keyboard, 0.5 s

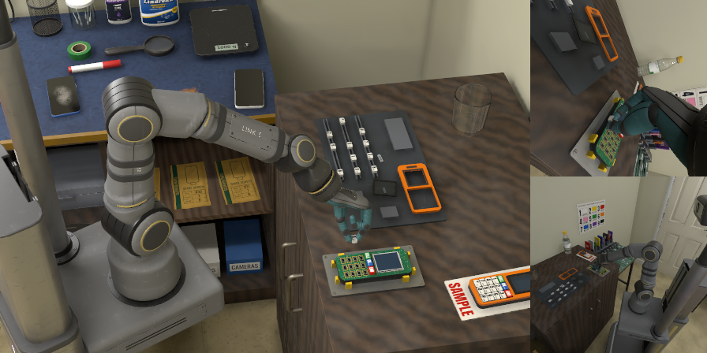R 151 1251 1103, 5 94 -34, 99 0 14, 0, tips 13 31 105, 13 50 106, 5 37 57. Base. Camera 1305, -1 70 71, 100 1 0

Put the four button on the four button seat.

> d2 f7 s16
